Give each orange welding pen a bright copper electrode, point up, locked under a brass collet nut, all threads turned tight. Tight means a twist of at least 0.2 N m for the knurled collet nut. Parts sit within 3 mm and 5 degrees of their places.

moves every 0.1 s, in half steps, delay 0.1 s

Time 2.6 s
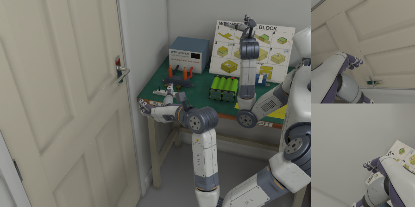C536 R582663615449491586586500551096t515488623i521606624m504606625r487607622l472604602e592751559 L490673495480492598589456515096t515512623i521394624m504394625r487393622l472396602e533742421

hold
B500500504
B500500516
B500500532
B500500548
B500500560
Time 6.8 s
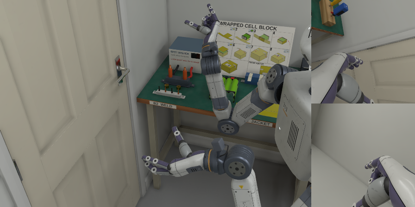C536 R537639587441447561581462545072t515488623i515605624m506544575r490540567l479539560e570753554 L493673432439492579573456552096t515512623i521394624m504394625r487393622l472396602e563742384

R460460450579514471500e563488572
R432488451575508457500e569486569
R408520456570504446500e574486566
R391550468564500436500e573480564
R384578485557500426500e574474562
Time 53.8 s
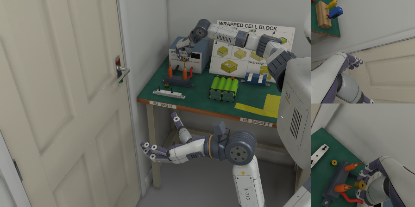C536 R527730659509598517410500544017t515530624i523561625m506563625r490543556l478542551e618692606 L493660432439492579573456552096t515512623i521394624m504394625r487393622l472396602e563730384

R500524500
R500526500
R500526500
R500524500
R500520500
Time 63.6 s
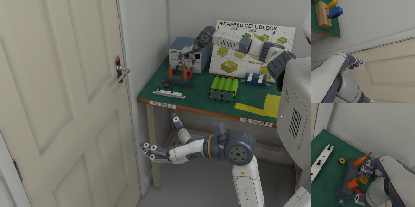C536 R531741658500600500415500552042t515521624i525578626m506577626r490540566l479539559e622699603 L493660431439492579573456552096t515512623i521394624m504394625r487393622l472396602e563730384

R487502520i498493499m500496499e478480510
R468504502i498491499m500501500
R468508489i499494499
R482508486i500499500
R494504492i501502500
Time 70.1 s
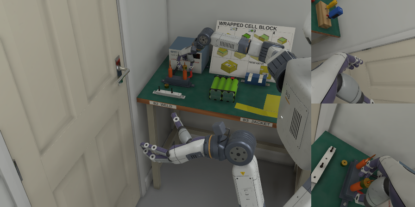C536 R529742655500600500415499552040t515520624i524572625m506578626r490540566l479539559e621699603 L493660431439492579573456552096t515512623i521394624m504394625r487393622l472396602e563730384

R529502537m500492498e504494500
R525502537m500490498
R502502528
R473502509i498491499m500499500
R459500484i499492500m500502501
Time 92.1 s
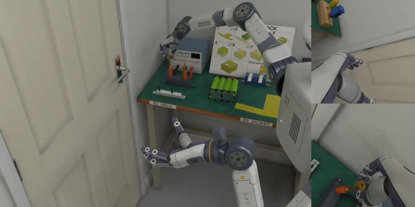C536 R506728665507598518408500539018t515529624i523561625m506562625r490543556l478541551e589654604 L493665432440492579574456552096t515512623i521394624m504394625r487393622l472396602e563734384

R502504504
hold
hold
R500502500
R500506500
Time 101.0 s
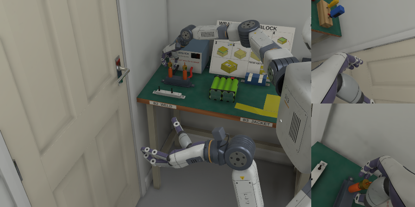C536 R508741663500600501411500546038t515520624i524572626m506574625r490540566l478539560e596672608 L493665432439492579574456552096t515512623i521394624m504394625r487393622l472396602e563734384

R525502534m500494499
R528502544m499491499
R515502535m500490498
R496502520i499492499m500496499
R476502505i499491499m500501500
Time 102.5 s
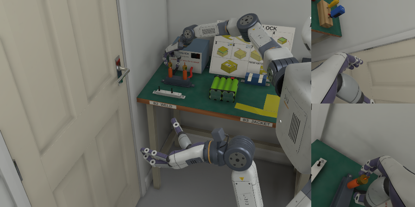C536 R511741666500600500411499546042t515521624i525577625m506578626r490540566l478539560e596669608 L493665431439492579573456552096t515512623i521394624m504394625r487393622l472396602e563734383

R485502514i497491500m500498500e492592497
R470502497i498492500m500502500e483586493
R465500475i499495499
R477500462i501500500m500502500
R500498464i501502500
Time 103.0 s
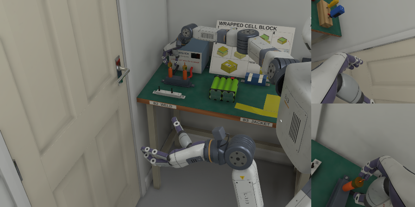C536 R508741668500600500411500547036t515520624i523570625m506572625r490540566l478539560e594685607 L493665432439492579573456552096t515512623i521394624m504394625r487393622l472396602e563734384

R517498472e505386502
R527500496e499418498
R527502520i500501500e500478500
R525502539m500493499e503516501
R525502543m499490498e501532502
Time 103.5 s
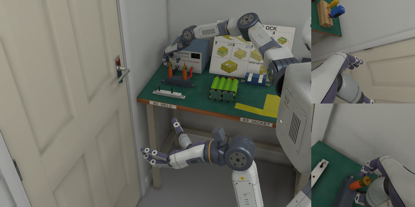C536 R510741664500600501411499546041t515521624i524573625m507580627r490540566l478539560e596668608 L493665431439492579573456552096t515512623i521394624m504394625r487393622l472396602e563734383

R509502531m499491498e501564502 Le497502499
R487502515i498492499m500497499
R469502500i498491499m500501500
R472508489i499494499m500502500e483562493
R481510485i500499500m500502501e495532494
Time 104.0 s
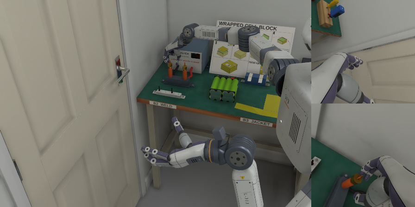C536 R511741670500600500411500546037t515520624i524574625m506571625r490540566l478539560e595684608 L493664432440492579574456552096t515512623i521394624m504394625r487393622l472396602e563734384

R495508489i501502500e502508499
R498502496
hold
hold
R495496489
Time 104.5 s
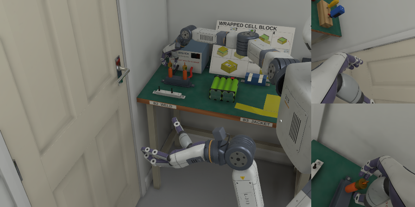C536 R508743667500600500411500546037t515521624i524572625m506573626r490540566l478539560e594687607 L493665432439492579573456552096t515512623i521394624m504394625r487393622l472396602e563734383

R492490479
R502488477e516428510
R511496477e504392505 Le500498500
R517500481e493386499
R525502501e492432497
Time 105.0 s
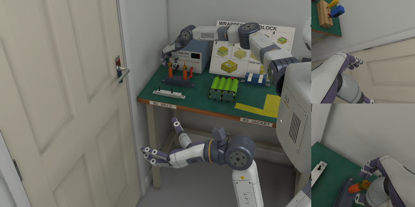C536 R508741663500600501411500546037t515521624i524573625m506573626r490540566l478539560e596675608 L493665432439492579574456552096t515512623i521394624m504394625r487393622l472396602e563734383

R527502523m500498499
R525502539m500494498
R525502543m499490498
R510502531499498498500i498497500m499491498
R494502514499500498500i497492500m499497499
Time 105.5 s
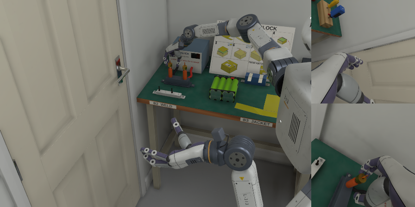C536 R512741668499600500411499546041t515520624i526580626m507574625r490540566l478539560e595670608 L493665431439492579573456552096t515512623i521394624m504394625r487393622l472396602e563734383

R483504506i498492500m500501500
R472500493i499493499m500502501
R470500475
R480498463i501501500m500501500
R501500466e517412507 Le502500499
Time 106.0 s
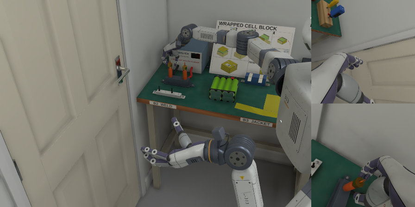C536 R508742668500600500411500546036t515520624i523570625m506572625r490540566l478539560e594686607 L493665432439492579573456552096t515512623i521394624m504394625r487393622l472396602e563734383

R518500473i501503500e508376503 Le502500499
R526500494e501408497
R527500520i500501500e502474499
R525502537m500493499
R525502543m499490498
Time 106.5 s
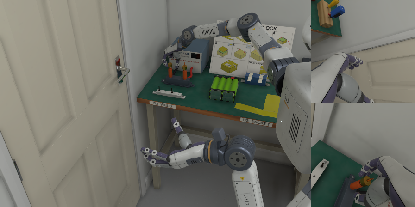C536 R510741664500600500411500546041t515520624i524573625m507581626r490540566l478539560e596668608 L493665431439492579573456552096t515512623i521394624m504394625r487393622l472396602e563734383

R508502531500500500500m499490498
R488500517i498491499m500497499
R471502501500502500500i498491499m500501500
R466502481i498493500m500503501
R474500464i500499500
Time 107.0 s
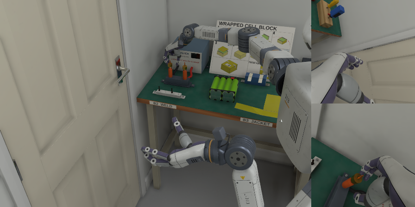C536 R510742670500600500411500546036t515520624i524572625m506571624r490540566l478539560e594684607 L493665432439492579574456552096t515512623i521394624m504394625r487393622l472396602e563734383

R495498462i501502500
R514496469e512390506 Le498500501
R526500490e502402499
R528502517i500501500e501458497
R526502536m500494499
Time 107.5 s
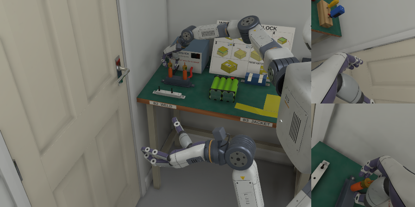C536 R509742662500600500411500546039t515521624i524572625m506576626r490540566l478539560e596669608 L493665432439492579573456552096t515512623i521394624m504394625r487393622l472396602e563734383

R525502543m499491498
R512500534m499490498
R492502520i498492500m500496499
R472502502i498491499m500501500
R465502479i499493499
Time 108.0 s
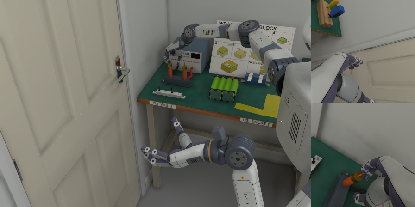C536 R512741670500600500411500546038t515520624i524576626m506571625r490540566l478539560e596679608 L493665432439492579574456552096t515512623i521394624m504394625r487393622l472396602e563734383

R471498463i500498500
R497500461i500502500
R519498471e511388504 Le500500500
R529500495i500502500e503416501
R528500522e503478501
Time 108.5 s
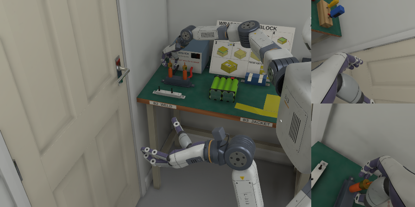C536 R508742663500600500411500546038t515520624i523572625m506574625r490540566l478539560e596673608 L493665432439492579574456552096t515512623i521394624m504394625r487393622l472396602e563734383

R525502539e501518502
R525502543m499490498
R506502530m500491498
R480502514i498492500m500498500
R463502489i499492500m500502501
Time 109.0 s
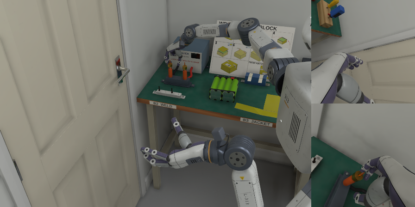C536 R513742669500600500411500546039t515520624i524578626m506571625r490540566l478539560e596676608 L493665432439492579574456552096t515512623i521394624m504394625r487393622l472396602e563734383

R465502468
R485500460i500500499
R512498465i500502500e519406506 Le498500501
R529498486e514408502
R532500516
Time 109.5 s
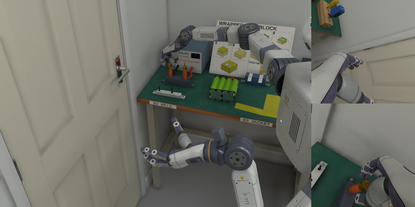C536 R508742663500600500411500546037t515520624i523572625m506573626r490540566l478539560e596676608 L493665432439492579573456552096t515512623i521394624m504394625r487393622l472396602e563734383

R526502536
R526502545m499490498
R508502534m499490497
R483502515i498492499m500497499
R463502489i499492498m500501500
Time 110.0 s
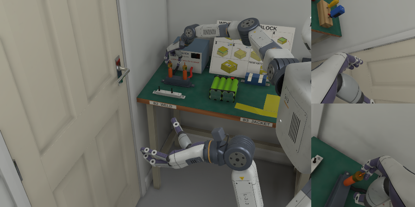C536 R513742669500600500411500546041t515520624i525580626m506573625r490540566l478539560e596675608 L493665431439492579573456552096t515512623i521394624m504394625r487393622l472396602e563734383

R463500469i500495499m500502501
R483498461i501500500m500502501
R514500464i500502501
R530500488
R529502515i500501500
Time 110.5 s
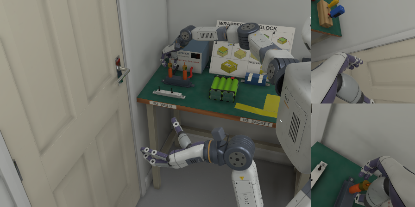C536 R508742663500600500411500546037t515520624i524572625m506573626r490540566l478539560e596675608 L493665432439492579573456552096t515512623i521394624m504394625r487393622l472396602e563734383

R525504534m500494498
R525502543m499490498
R509500533m499490498
R484502517i498492499m500496499
R464502491i498492499m500501500
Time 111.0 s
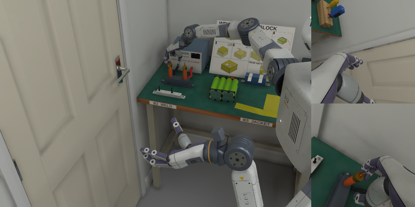C536 R513742669500600500411500546040t515520624i525579626m506571625r490540566l478539560e596675608 L493665432439492579573456552096t515512623i521394624m504394625r487393622l472396602e563734383

R463502469i499494500
R483498461i500500501m500502501
R511498463
R530498488i501502500
R531502514
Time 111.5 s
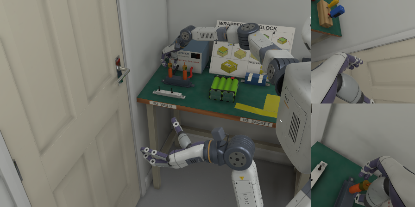C536 R507742664500600500411500546036t515520624i523571626m506573625r490540566l478539560e596676608 L493665432439492579573456552096t515512623i521394624m504394625r487393622l472396602e563734383

R525504534
R525504543m499490498
R509502533i498498500m499490498
R484502517i497493499m500496499
R468504498i498492499m500501500
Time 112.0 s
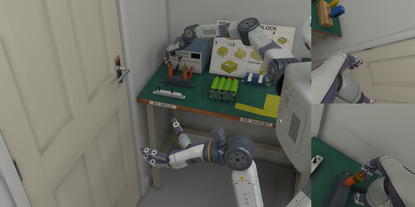C536 R513742669500600500411500546040t515520624i525579626m506571625r490540566l478539560e596675608 L493665432439492579573456552096t515512623i521394624m504394625r487393622l472396602e563734383

R471510485
R484508485i500499500m500502500
Ri501501500
hold
hold
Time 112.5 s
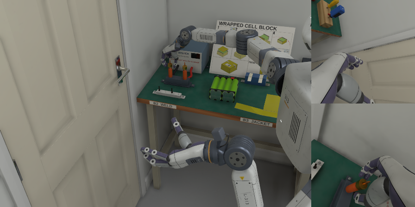C536 R508743667500600500411500547037t515520624i523572625m506573625r490540566l478539560e593685607 L493665431439492579573456552096t515512623i521394624m504394625r487393622l472396602e563734383

hold
R494496487
R491492478
R505490473
R523496478e516406506
